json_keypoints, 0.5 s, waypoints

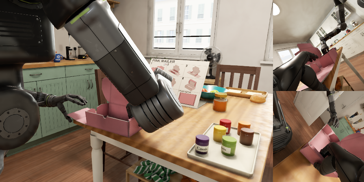R 442 -90 35, 17 2 -98, -22 98 -2, 3, tips 15 34 124, 21 52 126, 4 51 125, -13 49 121, -28 49 110. L 370 224 38, 26 -74 -62, -21 58 -79, 96, tips 15 14 122, 21 -106 124, 4 -106 126, -13 -107 121, -28 -104 102. Base. Camera -186 -553 353, 78 58 -22, 60 -80 1
{"right": {"points": [421.0, -92.1, 153.3, 444.3, -101.2, 35.4, 439.3, -78.8, 34.9], "thumb": [15.3, 33.9, 123.8], "index": [20.7, 52.4, 125.7], "middle": [3.6, 51.2, 125.1], "ring": [-12.9, 49.0, 121.4], "little": [-27.6, 49.5, 109.6]}, "left": {"points": [338.0, 312.8, 111.5, 357.4, 257.4, -8.1, 381.9, 190.2, 83.2], "thumb": [15.2, 13.7, 122.3], "index": [21.2, -105.9, 124.1], "middle": [4.4, -106.2, 125.6], "ring": [-12.5, -107.4, 121.3], "little": [-28.2, -104.3, 102.3]}, "base": [0.0, 0.0, 0.000]}

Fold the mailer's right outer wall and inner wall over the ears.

{"right": {"points": [420.6, -91.1, 152.8, 443.6, -98.7, 34.9, 439.2, -79.2, 34.4], "thumb": [18.0, 69.1, 106.7], "index": [19.0, 29.7, 114.0], "middle": [4.4, 44.0, 121.3], "ring": [-11.7, 44.0, 119.0], "little": [-27.6, 49.4, 109.6]}, "left": {"points": [338.9, 294.7, 169.2, 359.6, 241.4, 48.8, 382.1, 172.3, 139.1], "thumb": [15.4, 11.8, 123.1], "index": [21.2, -106.0, 123.9], "middle": [4.4, -106.0, 125.6], "ring": [-12.6, -107.5, 121.3], "little": [-28.2, -105.0, 102.3]}, "base": [0.0, -0.1, 0.000]}
